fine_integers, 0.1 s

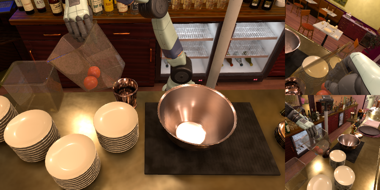R 398 269 293, -22 20 -96, -4 98 21, 0, tips 20 44 123, 21 56 126, 5 51 124, -12 46 120, -27 51 109. Camera 265 883 675, -2 -68 -73, -100 6 -2
39762,26948,29262,911,-29112,-3104,0,2007,4381,12266,2094,5573,12551,474,5072,12407,-1223,4590,11997,-2725,5116,10945

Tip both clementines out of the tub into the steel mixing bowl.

35832,29080,31208,-1092,-27951,-2733,57,1047,7388,10464,1894,3079,11247,501,4146,11862,-1128,4290,11897,-2715,5113,10945
